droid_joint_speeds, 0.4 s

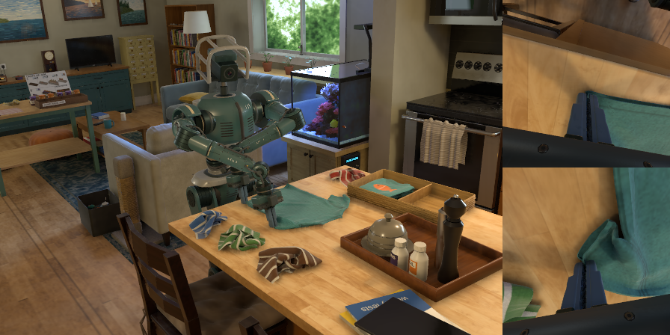R joints 98 30 -120 78 95 -54 48, 591 -182 16, 24 5 -97, -1 100 5, 3. L joints 93 -13 -108 91 84 -76 107, 338 -133 16, 17 4 -98, -3 100 3, 3. Torso joints 457. Base. Camera 1931 -1220 843, -77 55 -33, 59 80 -5

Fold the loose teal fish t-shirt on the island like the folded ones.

[0.14, -0.01, 0.00, 0.06, 0.10, -0.07, 0.01, 0.97, 0.05, 0.02, 0.04, 0.06, 0.02, -0.04, 0.02, 0.97, -0.002, 0.000, 0.000, 0.000]
